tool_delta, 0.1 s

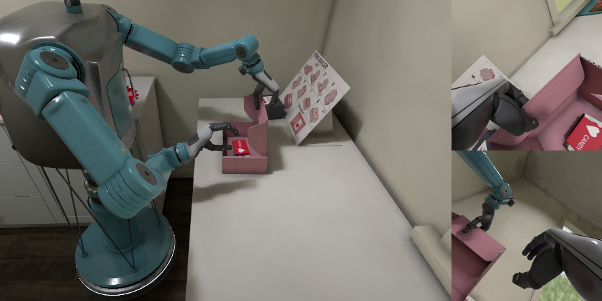R 26 502 701, 92 31 23, 30 -95 8, 40, tips 14 19 125, 21 74 125, 4 74 125. L 149 503 907, -14 99 -6, -99 -14 7, 12, tips 15 -28 124, 21 -55 125, 4 -54 125. Base. Camera 1446, 1 61 79, 100 -2 0

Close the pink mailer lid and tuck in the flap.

R500500500500500500499t500500500i500500500m500500500 L500500501500500500499t500498500i500500501m500500501
